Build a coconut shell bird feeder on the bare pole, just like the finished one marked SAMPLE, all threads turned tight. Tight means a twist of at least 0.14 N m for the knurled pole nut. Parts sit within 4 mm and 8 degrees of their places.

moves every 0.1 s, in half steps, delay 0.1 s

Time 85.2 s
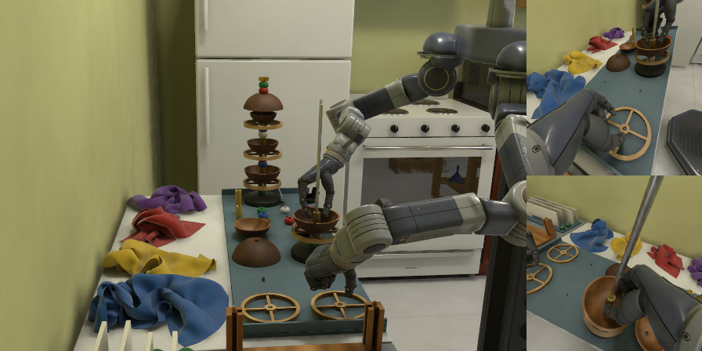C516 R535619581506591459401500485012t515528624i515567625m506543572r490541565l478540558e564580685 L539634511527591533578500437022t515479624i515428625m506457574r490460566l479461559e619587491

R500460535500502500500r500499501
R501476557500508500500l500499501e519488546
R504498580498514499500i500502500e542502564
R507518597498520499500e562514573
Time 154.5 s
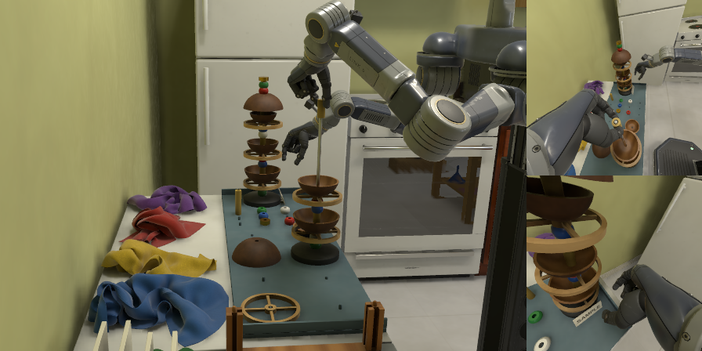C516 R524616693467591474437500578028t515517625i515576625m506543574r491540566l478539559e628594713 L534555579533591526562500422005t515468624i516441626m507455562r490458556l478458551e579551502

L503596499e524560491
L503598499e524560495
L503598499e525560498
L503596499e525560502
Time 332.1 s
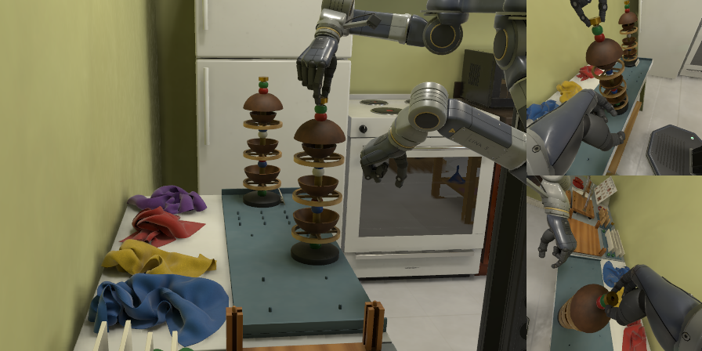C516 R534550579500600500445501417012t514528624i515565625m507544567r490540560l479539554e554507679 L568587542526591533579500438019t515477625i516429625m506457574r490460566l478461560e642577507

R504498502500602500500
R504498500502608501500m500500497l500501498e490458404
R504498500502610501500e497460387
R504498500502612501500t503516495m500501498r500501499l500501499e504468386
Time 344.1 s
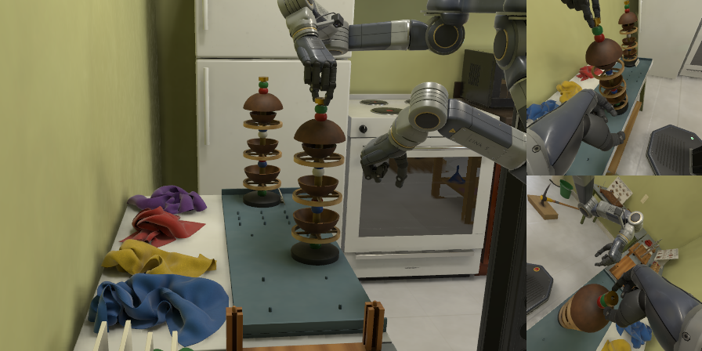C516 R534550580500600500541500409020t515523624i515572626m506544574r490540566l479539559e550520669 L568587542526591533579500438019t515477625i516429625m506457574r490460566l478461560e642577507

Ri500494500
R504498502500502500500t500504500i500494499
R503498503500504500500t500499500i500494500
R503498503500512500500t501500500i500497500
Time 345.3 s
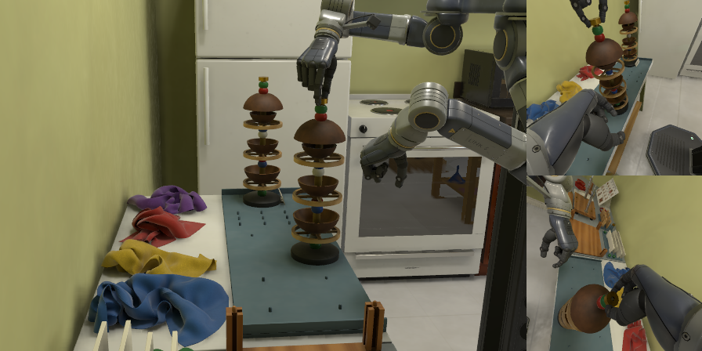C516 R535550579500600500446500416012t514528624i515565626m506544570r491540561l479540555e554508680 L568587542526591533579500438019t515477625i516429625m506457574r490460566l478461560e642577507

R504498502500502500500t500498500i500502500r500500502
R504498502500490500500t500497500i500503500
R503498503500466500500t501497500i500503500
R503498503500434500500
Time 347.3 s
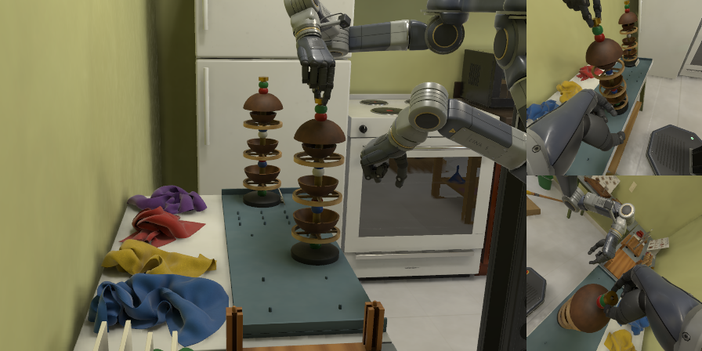C516 R534550579500600500527500404014t515527625i515568625m506544574r490540566l479539559e551522672 L568587542526591533579500438019t515477625i516429625m506457574r490460566l478461560e642577507

R504500502500510500500t500506498i500496499
R501500503502536501500t501514495i502488496m500500498r500501498l500501498e506486527
R501500503502558501500t503523492i503481493m500500497r500500497l501500497
R504498502497544501500t503524492i503479493m500500497r500500497l501501497
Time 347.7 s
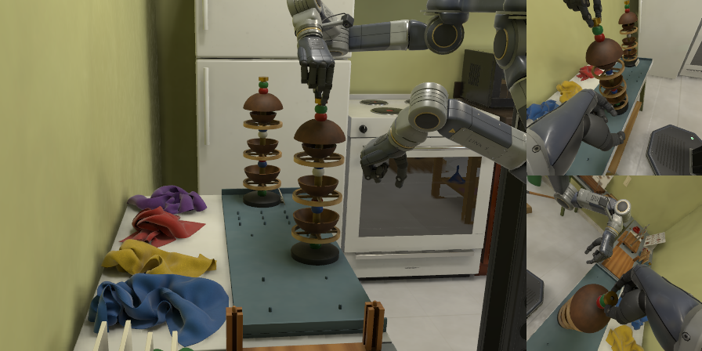C516 R534550579500600500515500401012t515528624i516566625m506544574r490540565l478539559e552520674 L568587542526591533579500438019t515477625i516429625m506457574r490460566l478461560e642577507

R504498502497516501500m500500497r500500497l501501498
Rm500500497r500500497l501501498
R502498501t504522493m500500497r500500497l500500498
R502498501500506500500m500500497r500500497l500500498
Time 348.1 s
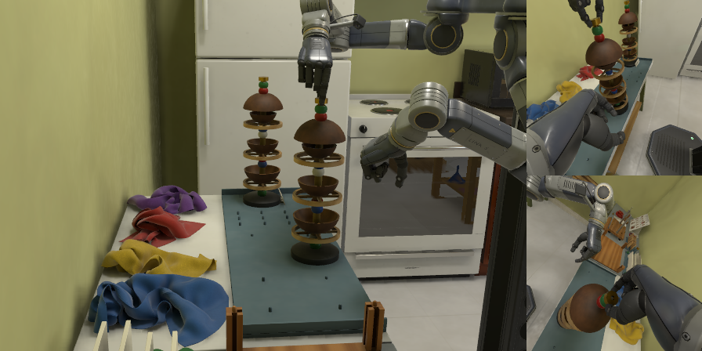C516 R534550579500600500496500400011t514529624i516566625m506544570r490540562l479540555e552519678 L568587542526591533579500438019t515477625i516429625m506457574r490460566l478461560e642577507

R502498501500538500500
R504498502500572500500t504523492m500500497r500501497l500501498e506452516
R504498502500564500500
R504498502500530500500m500500497l500501498
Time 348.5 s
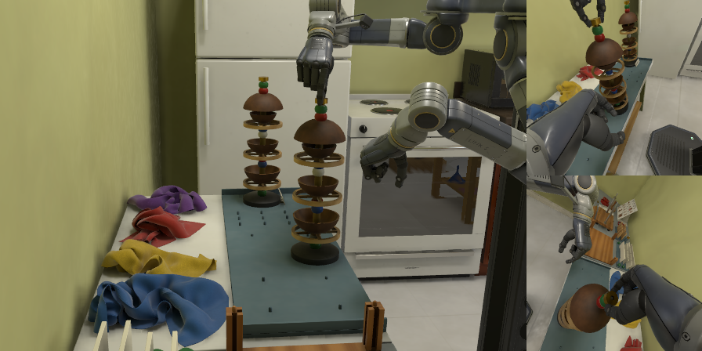C516 R534550579500600500469500405011t515529624i516566625m506544566r490540559l479540553e553514680 L568587542526591533579500438019t515477625i516429625m506457574r490460566l478461560e642577507

hold
R502498501m500501498r499501499l500501499
hold
R502498501500524500500e499494497
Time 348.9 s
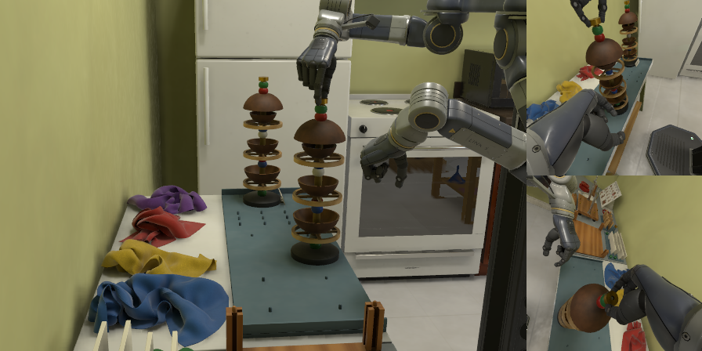C516 R534550579500600500457500410011t514529624i516566625m506544563r490541557l478542551e553511680 L568587542526591533579500438019t515477625i516429625m506457574r490460566l478461560e642577507

R504498502500562500500r500502499e492508474
R504498502499574502500e488512462
R502498501499546502500
Rt509522493
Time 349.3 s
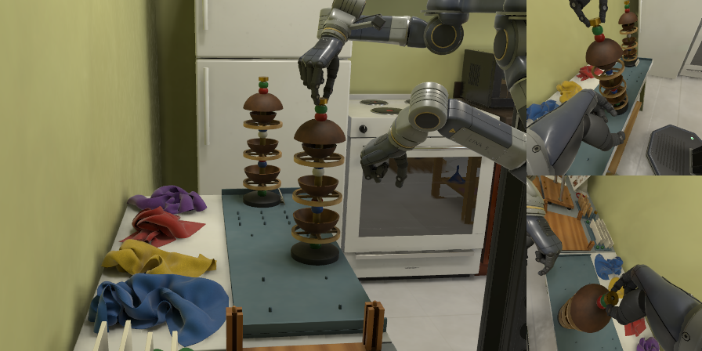C516 R535550579500600500429500430011t511529624i516566625m506545563r490543556l478542551e552513676 L568587542526591533579500438019t515477625i516429625m506457574r490460566l478461560e642577507

hold
hold
R501498503500502500500t511523493
hold
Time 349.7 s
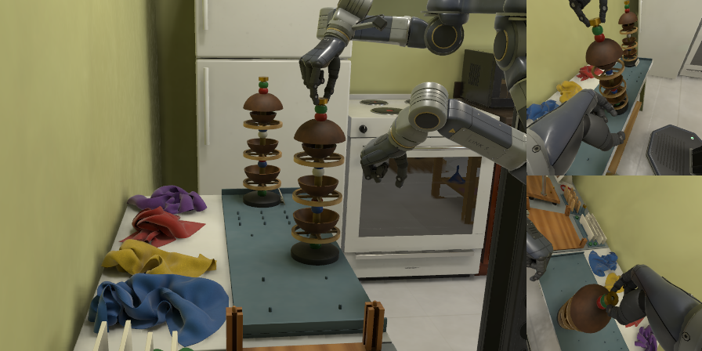C516 R535550579500600500424500434011t512529624i516565625m506545563r490543556l478542551e552512675 L568587542526591533579500438019t515477625i516429625m506457574r490460566l478461560e641578507

R502498501500534500500
R502498501500576500500
R502498501500570500500
R502498501500534500500
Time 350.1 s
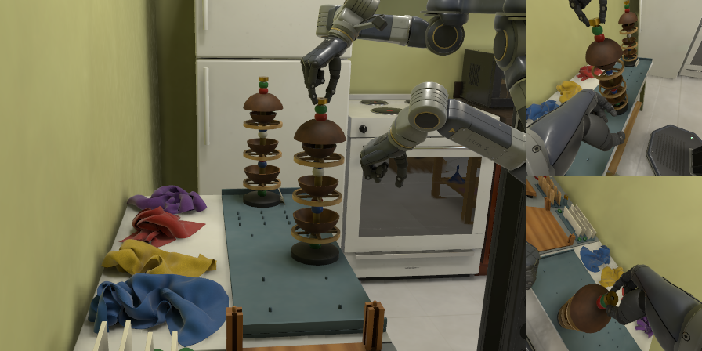C516 R535550579500600500410500457011t512529624i517565625m506545563r490543556l478542551e551509669 L568587542526591533579500438019t515477625i516429625m506457574r490460566l478461560e641578507

Rt514524492i501481493
Rt516524492
hold
Rt517524491
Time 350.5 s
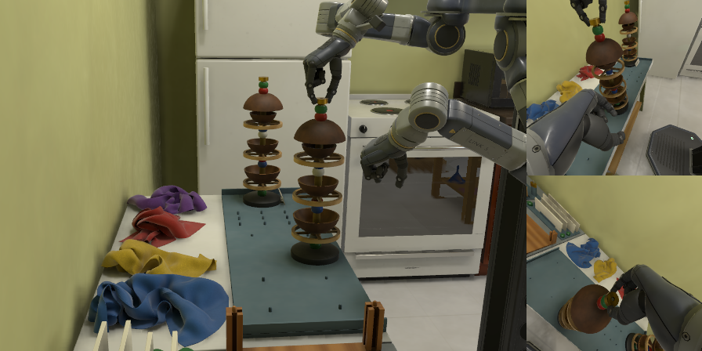C516 R535550579500600500405500470011t509529624i517565625m506545563r490543556l478542551e550508666 L568587542526591533579500438019t515477625i516429625m506457574r490460566l478461560e641578507

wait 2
Rt512518495i501487496
Rt504505499i500496499
Rt500499500i500501500
Rt500498500i500502500
Rt501497500i500503500
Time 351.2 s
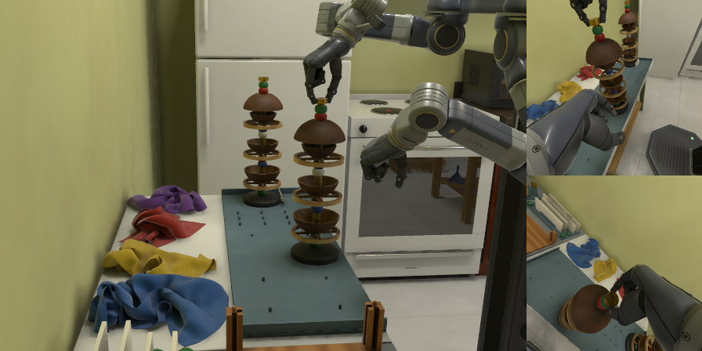C516 R534550579500600500405500470013t509527624i517566625m506545563r490543556l478542551e550508666 L568587542526591533579500438019t515477625i516429625m506457574r490460566l478461560e642578507

Rt501495500i500504500m500500501
Rt504495500i499505500m500499505r500499502l500500503
Rt504497500i498503500m500498507r500498506l501498505
Rt504499500i498501500m500498508r500498504l501497506
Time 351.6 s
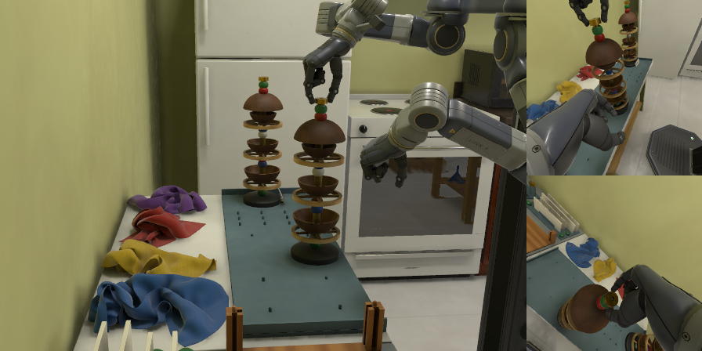C516 R534550579500600500404500471020t510523624i517571625m506545564r490543556l478542551e550508665 L568587542526591533579500438019t515477625i516429625m506457574r490460566l478461560e641578507

Ri499499500m500500506r500498506l500499503
Rt502501500m500501504r500499505l500500502
Rm500500502l500500502
Rm500500502
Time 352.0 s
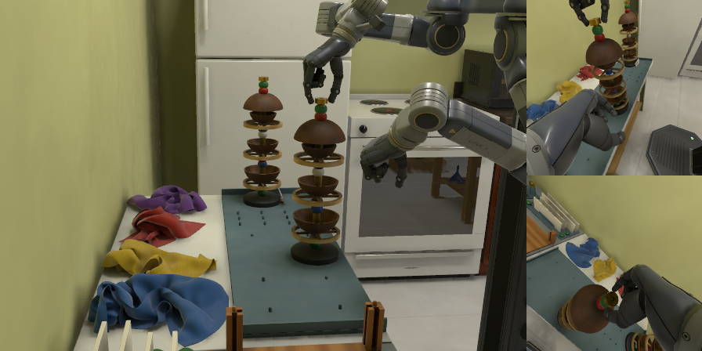C516 R534550579500600500404500471021t514522624i515572625m506543573r490540563l478540557e550508665 L568587542526591533579500438019t515477625i516429625m506457574r490460566l478461560e641578507

R503496503t500496501i500504500r500500501
R504486502r500500501l501500501
R503474503t500497500i500503500
R501460507e504476502
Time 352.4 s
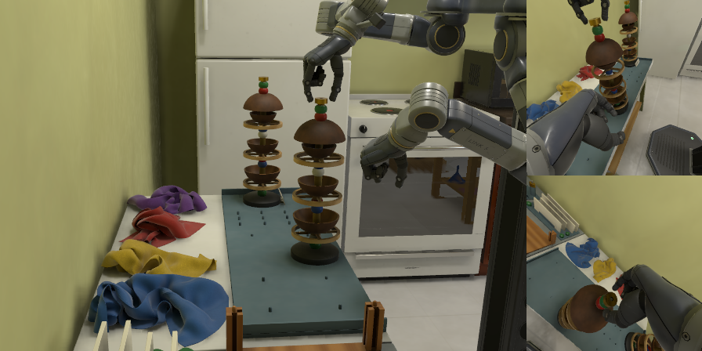C516 R535548579500600500404500471025t514519625i515575625m506543574r490540566l479540559e550508665 L568587542526591533579500438019t515477625i516429625m506457574r490460566l478461560e642578507

R501454518500498500500l500499501
R498466539500492500500
R497484562500488500500
R493496584500486500500e521516590
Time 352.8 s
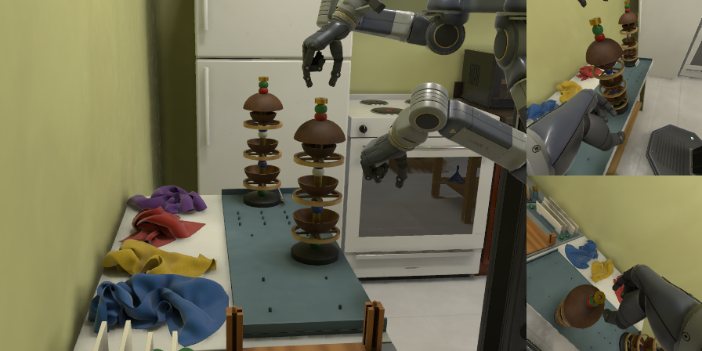C516 R534540585500600500406500467025t515519624i515575625m506543574r490540566l479539560e551504669 L568587542526591534579500438019t515477625i516429625m506457574r490460566l478461560e642577507

R491502594500482500500e532522601
R493504589500482500500e537526595
R495502575500486500500
R497500551500490500500
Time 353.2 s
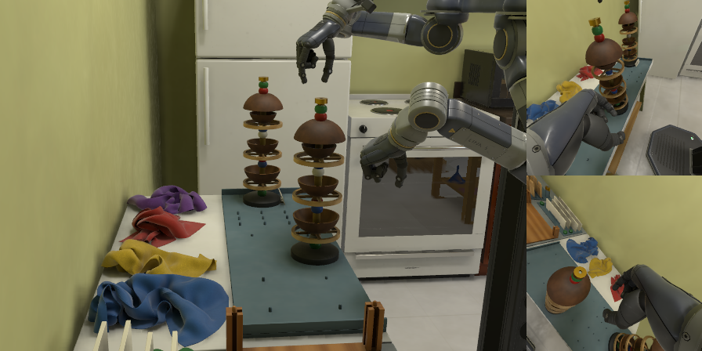C516 R532541603500600500410500456025t515519624i515575625m506543574r490540566l478539560e558508690 L568587542526591533579500438019t515477625i516429625m506457574r490460566l478461560e642577507

R500502530500494500500
R501500513
hold
hold
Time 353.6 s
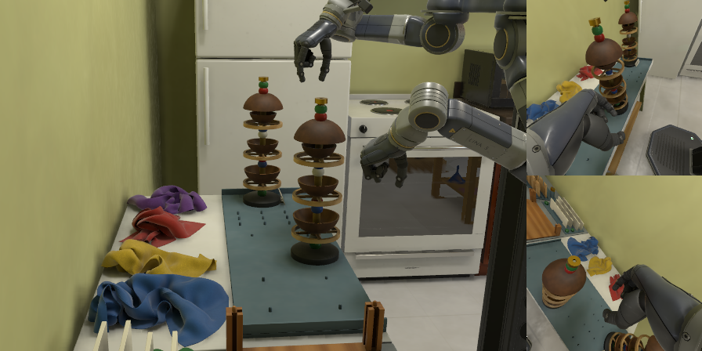C516 R531541609500600500412500452025t515519624i515575625m506543574r490540566l478539560e562512698 L568587542526591533579500438019t515477625i516429625m506457574r490460566l478461560e642577507

hold
hold
hold
hold
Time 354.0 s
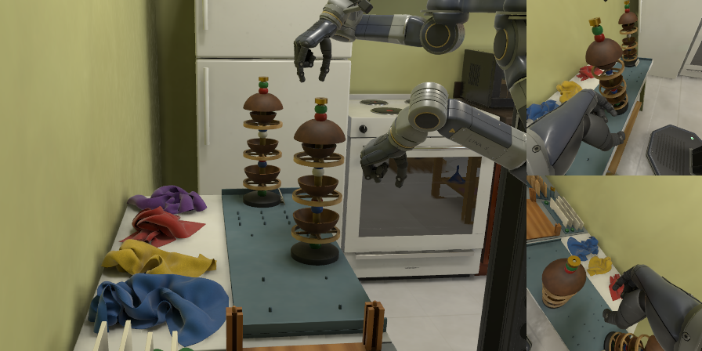C516 R531541609500600500412500452025t515519624i515575625m506543574r490540566l478539560e562512698 L568587542526591533579500438019t515477625i516429625m506457574r490460566l478461560e642577507

hold
hold
hold
hold
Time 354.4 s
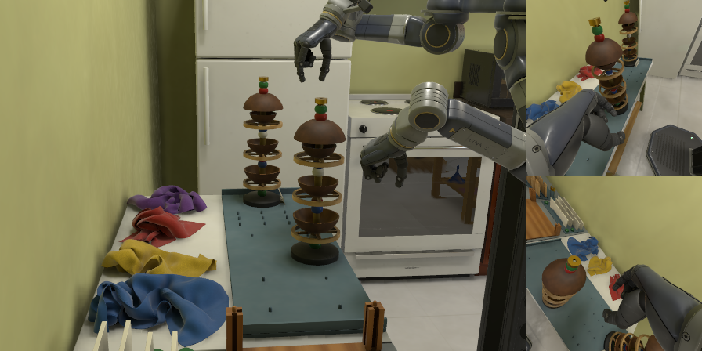C516 R531541609500600500412500452025t515519624i515575625m506543574r490540566l478539560e562512698 L568587542526591533579500438019t515477625i516429625m506457574r490460566l478461560e642577507

done
